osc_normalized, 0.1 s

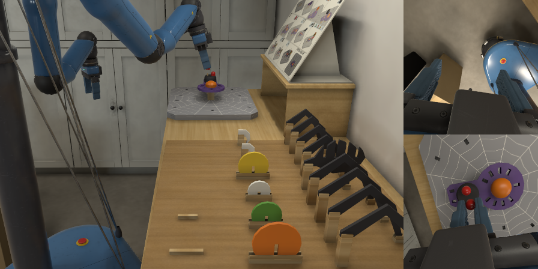R 619 63 141, 23 -15 -96, -53 -85 1, 16. L 271 421 -8, 0 1 -100, 0 -100 -1, 94. Base. Camera -214 -1185 470, 50 77 -38, 84 -54 1

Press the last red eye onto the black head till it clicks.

[0.002, 0.007, -0.005, 0.000, 0.000, 0.000, 1.00, 0.000, 0.000, 0.000, 0.000, 0.000, 0.000, -1.00, 0.000, 0.000, 0.000]
